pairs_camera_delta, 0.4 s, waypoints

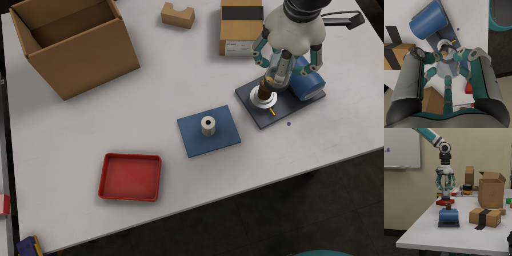R 186 -135 670, 6 38 92, -82 54 -17, 50, tips 0 -32 146, 30 -11 145, 21 26 146, -20 28 146, -31 -11 146. Camera 791, -6 -39 -92

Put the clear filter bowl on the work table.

position x=+61 y=+64 z=-1 rotation rx=+2.6 ry=+18.1 rz=+43.4 grip=-15 thumb thumb_x=+0 thumb_y=+18 thumb_z=-9 index index_x=-22 index_y=+7 index_z=-11 middle middle_x=-18 middle_y=-19 middle_z=-12 ring ring_x=+12 ring_y=-24 ring_z=-13 little little_x=+25 little_y=+12 little_z=-13
